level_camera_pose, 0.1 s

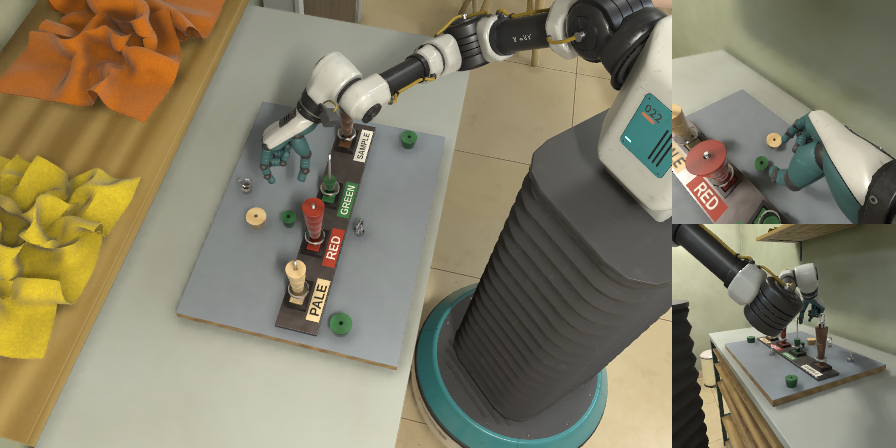R -96 1010 715, 3 93 -36, -100 1 -7, 27, tips 15 18 124, 15 76 126, 6 44 74, -10 40 66, -22 39 60. Base. Camera 1162, 0 86 52, 100 0 0
R476752429503593464400501493027t500500500i500500500m500500500r500500500l500500500 B500500500

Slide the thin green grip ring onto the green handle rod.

R474758428509594466403500476027
